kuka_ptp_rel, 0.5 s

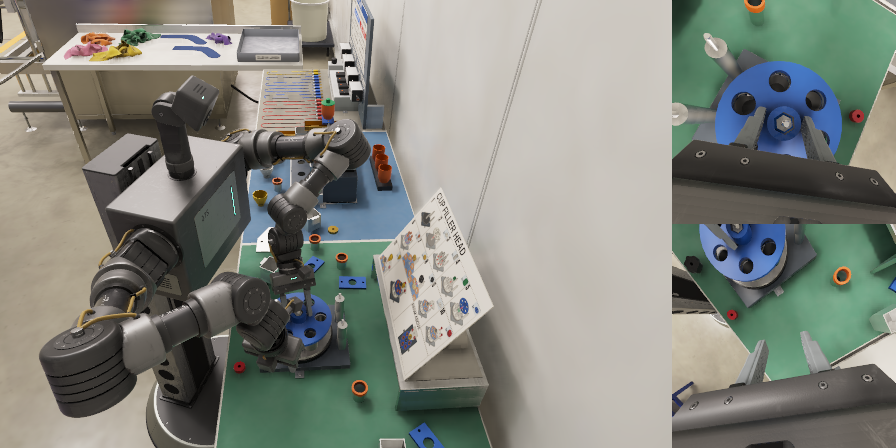R joints 136 55 -124 129 -63 27 -102, 410 -296 1018, 1 26 -97, 100 -4 0, 46. L joints 112 -6 -111 129 -51 -26 -14, 371 -78 910, 29 -41 -86, -82 -57 0, 50. Torso joints 673. Base. Camera 648 -809 1869, -19 75 -64, 96 27 3

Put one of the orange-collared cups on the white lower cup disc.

R: PTP_REL {A1 -0.18, A2 -0.21, A3 0.02, A4 0.01, A5 0.14, A6 -0.16, A7 0.18}
L: PTP_REL {A1 7.06, A2 6.38, A3 3.04, A4 3.26, A5 0.45, A6 10.38, A7 -0.41}
L: GRIP(62.1)
SET_torso({t1 0.9})
